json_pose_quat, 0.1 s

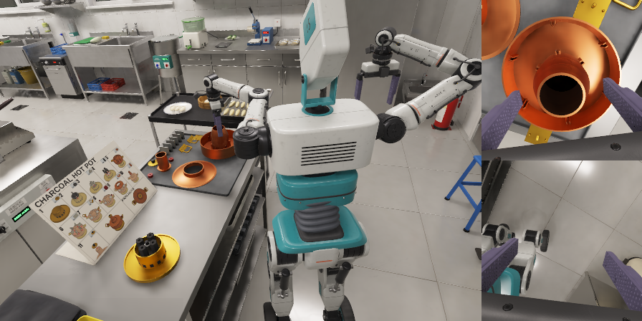R 300 -309 329, 0 0 -100, 0 -100 0, 128. L 574 364 140, 0 0 -100, 99 15 0, 122. Base. Camera -788 278 859, 82 -1 -57, -7 -99 -8
{"right": {"position": [0.300, -0.309, 0.329], "rotation": [0.001, -1.000, 0.000, 0.000], "gripper": 0.128}, "left": {"position": [0.574, 0.364, 0.140], "rotation": [0.001, 0.653, 0.757, -0.001], "gripper": 0.122}, "base": [0.000, 0.000, 0.000]}

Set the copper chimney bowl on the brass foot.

{"right": {"position": [0.299, -0.309, 0.329]}, "left": {"position": [0.574, 0.364, 0.113]}}
